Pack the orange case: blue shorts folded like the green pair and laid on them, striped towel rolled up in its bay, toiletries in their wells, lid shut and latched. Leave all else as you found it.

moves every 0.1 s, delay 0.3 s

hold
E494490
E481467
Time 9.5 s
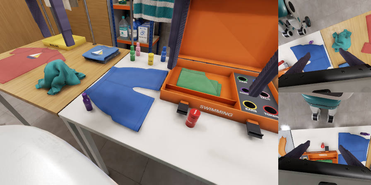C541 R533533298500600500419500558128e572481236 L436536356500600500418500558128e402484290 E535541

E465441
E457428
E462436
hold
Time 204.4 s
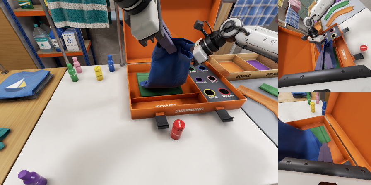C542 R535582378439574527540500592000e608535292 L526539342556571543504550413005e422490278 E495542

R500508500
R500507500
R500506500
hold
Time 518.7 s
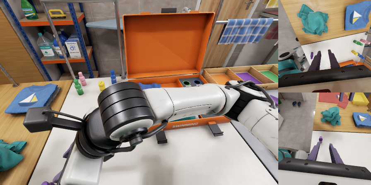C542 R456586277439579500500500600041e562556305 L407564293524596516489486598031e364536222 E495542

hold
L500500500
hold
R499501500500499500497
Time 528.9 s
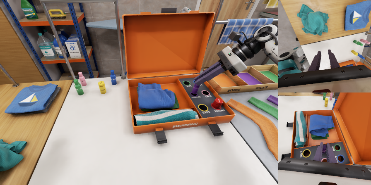C542 R567590368439579511517500598015e612552287 L407564292524596516489486598031e364536222 E495542

hold
hold
hold
R499500500
R499501499
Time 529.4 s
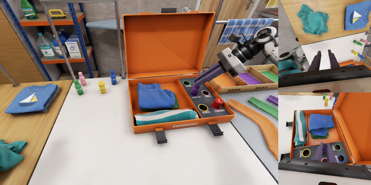C542 R567591368439579511517500598015e612553287 L407564292524596516489486598031e364536222 E495542

hold
R500501499
hold
hold
hold
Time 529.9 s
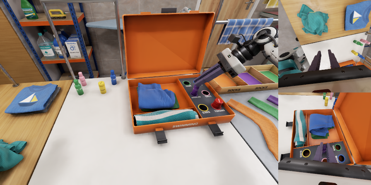C542 R567591367439579511517500598015e612553286 L407564292524596516489486598031e364536222 E495542

R499501500
R499502500
R500504499
R500504499
R500503500
R500502500
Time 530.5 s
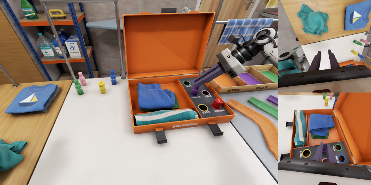C542 R567592367439579511517500598015e612553286 L407564292524596516489486598031e364536222 E495542

R500503500
R500503500
hold
hold
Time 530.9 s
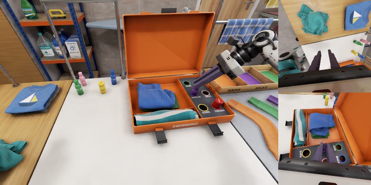C542 R567593367439579511517500598015e613554286 L407564292524596516489486598031e364536222 E495542

hold
R500502500
R500505500
R500506500
R500505500
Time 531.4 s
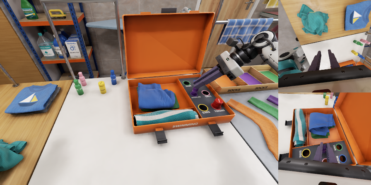C542 R567594367439579511517500598015e613554286 L407564292524596516489486598031e364536222 E495542

R500505500
R500505500
R500505500
R500505500
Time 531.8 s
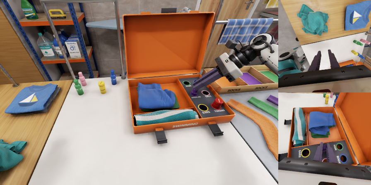C542 R567596367439579511517500598015e613555285 L407564292524596516489486598031e364536222 E495542

hold
hold
hold
hold
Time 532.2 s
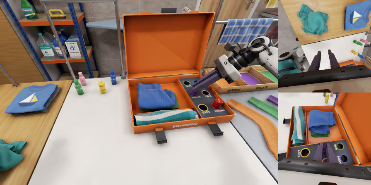C542 R567599367439579511517500598015e612556285 L407564292524596516489486598031e364536222 E495542

hold
R500500500500500500510
R500500500500500500505
hold
hold
R500500500500500500505
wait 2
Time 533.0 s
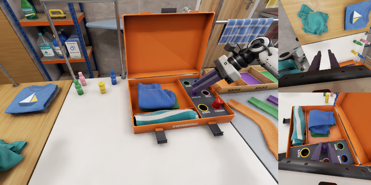C542 R567599367439579511517500598025e612556285 L407564292524596516489486598031e364536222 E495542

hold
hold
hold
R501499500
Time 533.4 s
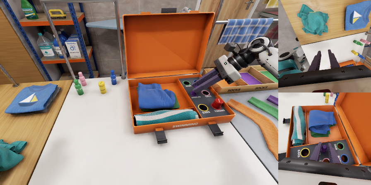C542 R567599367439579511517500598029e612556285 L407564292524596516489486598031e364536222 E495542

R504496500
R507491499
R510487499
R511485499
R509484498
R504484496500501500503
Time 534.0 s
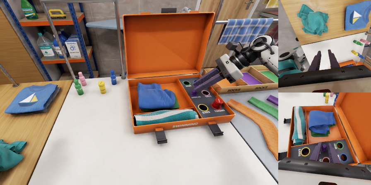C542 R569597367439579511517500598030e613555285 L407564292524596516489486598031e364536222 E495542

R498482494500503500500
R494482491500505501506
R491481489500506501500
R488482487500506501504
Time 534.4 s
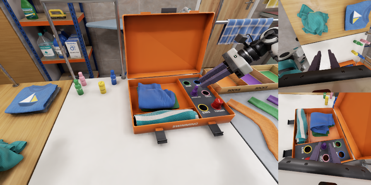C542 R572590366439579511518500598030e615552284 L407564292524596516489486598031e364536222 E495542

R486484487500506501500
R486488488500507501500
R486491491501511502500
R485492492501514503505
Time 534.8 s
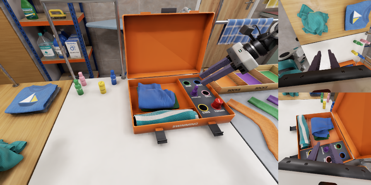C542 R568582361440578517527500596040e620551279 L407564292525596516489486598031e364536222 E495542

R483492491501514503500
R482493492501514503500
R481494493501514503500
R480496492502514503505
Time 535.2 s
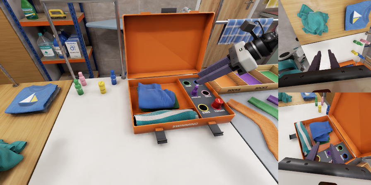C542 R562577356442577528542499591045e626551272 L407564292525596516489486598031e364536222 E495542

R478497492502514503500
R483498494501511503500
R492499498
Re501497499
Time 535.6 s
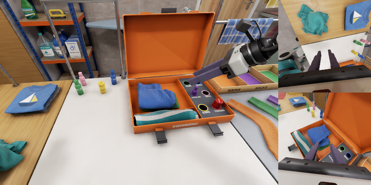C542 R554575353446574540559499581050e629549266 L407564292524596516489486598031e364536222 E495542

R500500500
R500500500500500500500
hold
hold
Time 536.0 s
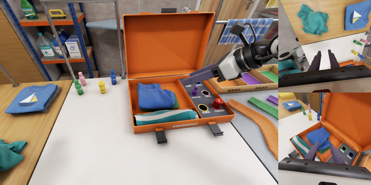C542 R549574351450572548569500572050e630549265 L407564293524596516489486598031e364536222 E495542

B500500504
B500500515
B500500531
R499500500 L499500500 B500500545
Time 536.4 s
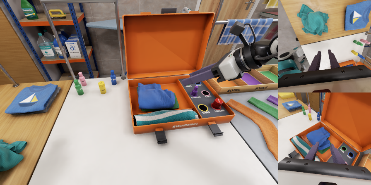C542 R548574351450572548569500572050e630549265 L407564292524596516489486598031e364536222 E495542

L499500499 B500500556
R499500500 L499500499 B500500564
R499499500 B500500567
B500500565
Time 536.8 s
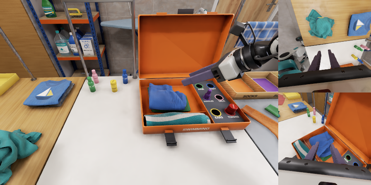C542 R548574351449572548569500573050e631549262 L407564292524596516489486598031e364536225 E495542

R500500500 B500500559
B500500550
B500500538
R501500500 B500500523
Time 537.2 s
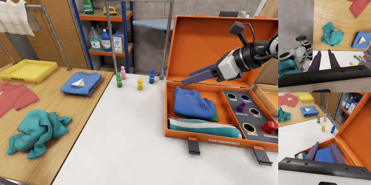C542 R548574352450572548569500573050e630549266 L407564292525596516489486598031e364536221 E495542

L501500501
R502500500
hold
hold
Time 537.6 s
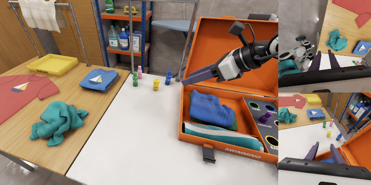C542 R548574352450572548569500573050e630549266 L407564292525596516489486598031e364536221 E495542

L500500500
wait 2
E496499
E477497
E451495
E431493
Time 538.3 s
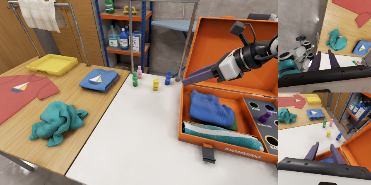C542 R549574352450572548569500572050e630549265 L407564292524596516489486598031e364536221 E495542

E432493
E453495
hold
hold
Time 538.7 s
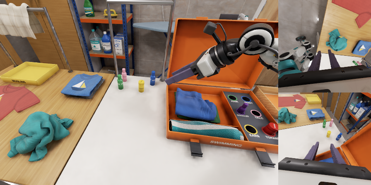C541 R527575358442572539556500583050e622549286 L398565276521596520473486595031e367536198 E485541

hold
hold
hold
hold
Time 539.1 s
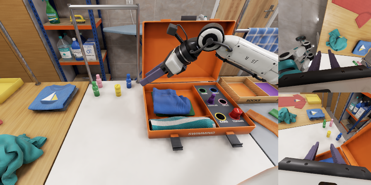C540 R506575360437572529542500591050e611550305 L392565258518596523458486590031e374536177 E476540

R490504506500502500500
R480508513500505499500
R477511515499506499500
R479511515500506500500
R480511514500506500500
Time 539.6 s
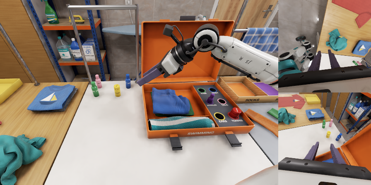C540 R504576361437572530543500591050e609550306 L391565258518596523457486589031e374537177 E476540

R481511514500506499500
R481512514500505499500
R481512513500503500500
R482513513501502501500
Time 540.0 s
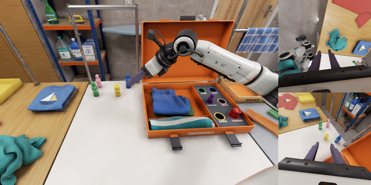C540 R493581368441573535551501586050e599554313 L391565258518596523457486589031e374536177 E476540

R483514513501502501500
R484515512500502500500
R484515512500503500500
R484515512
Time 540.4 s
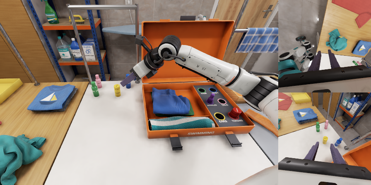C540 R485587374443573538555500583050e590558317 L391565258518596523457486589031e374536177 E476540

R487515511500502500500
R493509507
R497503502
R500500500
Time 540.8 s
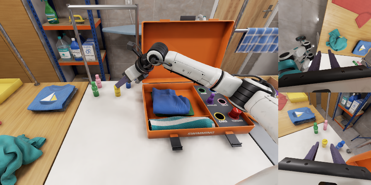C540 R478594380444573539558500581050e582561320 L391565258518596523457486589031e374536177 E476540

hold
hold
hold
R495507504
R490514507500500500497
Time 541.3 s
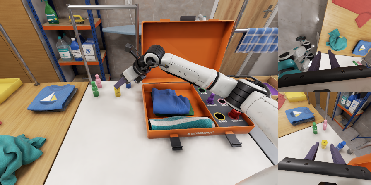C540 R477596381445573540559500581050e579562320 L391565258518596523457486589031e374536177 E476540

R488516507
R490513507
R492511506
R493509505
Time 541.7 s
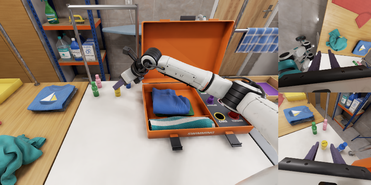C540 R474600383445573540559500581050e577563320 L391565258518596523457486589031e374536177 E476540

R496506503501500500497
R497504502
hold
hold
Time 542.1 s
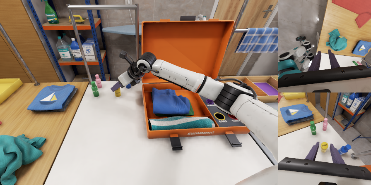C540 R471604385445573540559500581044e572565321 L391565258518596523457486589031e374536177 E476540

R500500500500501500496
hold
hold
hold
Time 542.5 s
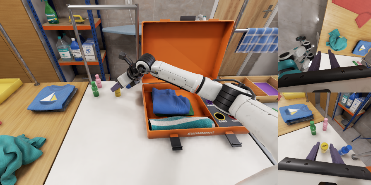C540 R470605386445573540559500581040e571565321 L391565258518596523457486589031e374536177 E476540

R500499500500499500496
hold
R500500500500500500496
R500500500
R500500500500500500496
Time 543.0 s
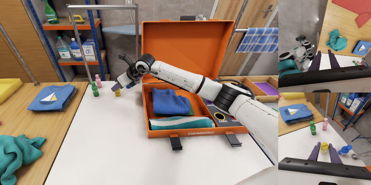C540 R470605386445573540559500581036e571565321 L391565258518596523457486589031e374536177 E476540

hold
hold
hold
R500500500500500500496
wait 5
R501496500
R501491499
R501488499
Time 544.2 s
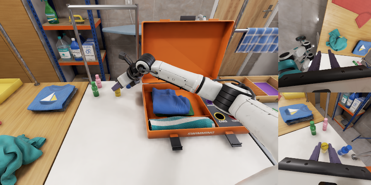C540 R470605386445573540559500581031e571565321 L391565258518596523457486589031e374536177 E476540

R502488499
R503487498
R504485497
R508482495
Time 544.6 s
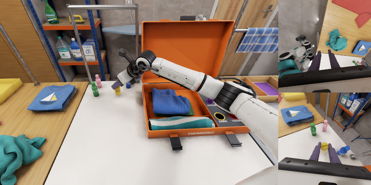C540 R470601386445573540559500581031e572564321 L391565258518596523457486589031e374536177 E476540

R513479493
R520477490
R526476488
R528479486
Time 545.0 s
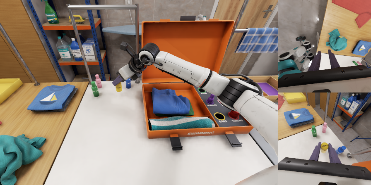C540 R474594384445573541559500581031e574561321 L391565258518596523457486589031e374536177 E476540

R529483486
R529489487
R529494487499499500500
R529496487499498500500
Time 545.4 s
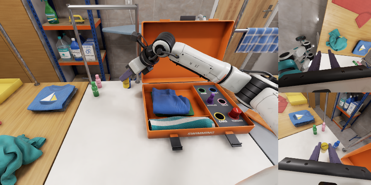C540 R485584378445573541559500581031e585558319 L391565258518596523457486589031e374536177 E476540

R530496487500498500500
R531497487
R531496487500499499500
R532497487
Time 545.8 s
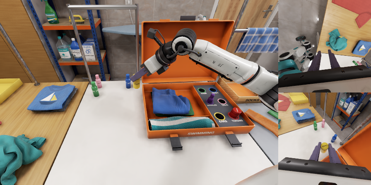C540 R498580372444573540558500582031e598555314 L391565258518596523457486589031e374536177 E476540

R533497487499499500500
R534497487499498500500
R534497487500498500500
R534498487
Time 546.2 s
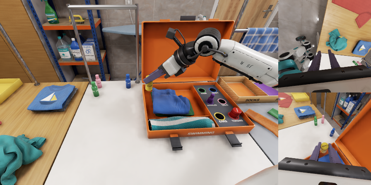C540 R513579366444573539557499582031e611551305 L391565258518596523457486589031e374536177 E476540

R534499487500499500500
R534499487
R533499488499498500500
R533499488e512479468
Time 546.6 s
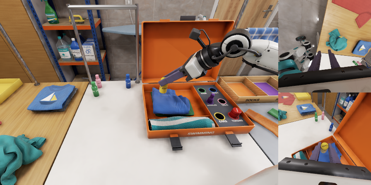C540 R528578360443573538555499584031e624542291 L391565258518596523457486589031e374536177 E476540

R533500488
R533501488500499500500
R535502488500498499500
R536503488500498499500
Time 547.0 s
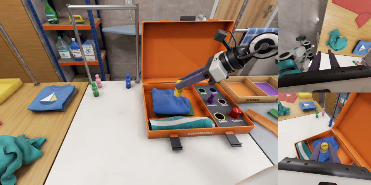C540 R543577355442573537553500585031e631531275 L391565258518596523457486589031e374537177 E476540

R537504488499498500500
R537505488499498500500
R536506488500497499500
R533507489
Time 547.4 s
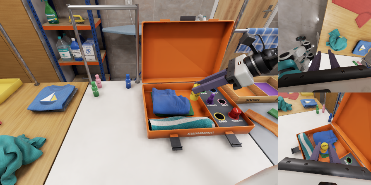C540 R559578349441573536551500586031e634524261 L391565258518596523457486589031e374536177 E476540

R530507490500498500500
R525507492499498500500
R520508494
R516509495500499499500
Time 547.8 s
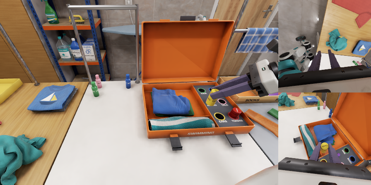C540 R574581344440573534549499587031e634523250 L391565258518596523457486589031e374536177 E476540

R513510496
R511512497
R509513498
R506512498
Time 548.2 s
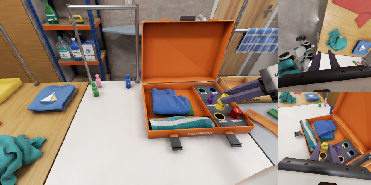C540 R583585341440573532547500588031e634524246 L391565258518596523457486589031e374536177 E476540

R504511499
R502509499
R500508500
R500508500
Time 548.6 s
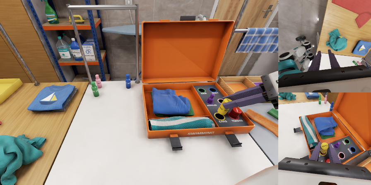C540 R586590340440573532547500588031e635524246 L391565258518596523457486589031e374536177 E476540

R500507500
R500506500
R500505500
hold
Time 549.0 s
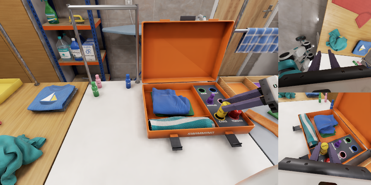C540 R587594340440573532547500588031e635525246 L391565258518596523457486589031e374536177 E476540

hold
hold
R500502500
R500503500
R500503500
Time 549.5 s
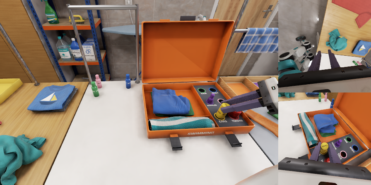C540 R587596340440573532547499588031e635525247 L391565258518596523457486589031e374536177 E476540

R500503500
R500504501
R500504501
R500503500
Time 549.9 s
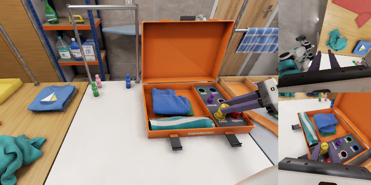C540 R587597340440573532547500588031e635526247 L391565258518596523457486589031e374536177 E476540

R500503500
hold
hold
hold
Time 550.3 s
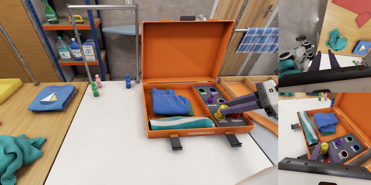C540 R587598340440573532547500588031e635526248 L391565258518596523457486589031e374536177 E476540

R500502500
R500505500
R500506500
R500505500
R500505500
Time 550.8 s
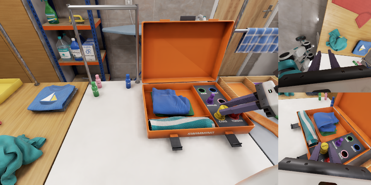C540 R587599341440573532547499588031e635526248 L391565258518596523457486589031e374536177 E476540

R501505500
R501505500
R500505500
hold
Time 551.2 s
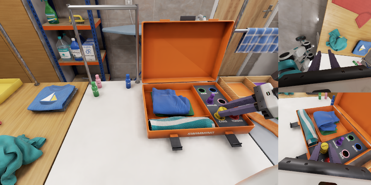C540 R587602340440573532547500588031e635527249 L391565258518596523457486589031e374536177 E476540

hold
hold
hold
hold
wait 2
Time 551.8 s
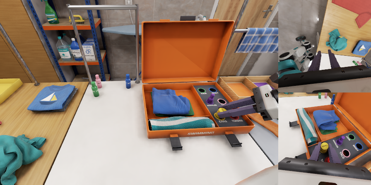C540 R587603341440573532547499588031e635527249 L391565258518596523457486589031e374536177 E476540

R500500500500500500511
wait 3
R501499499
R502497499
R504493498
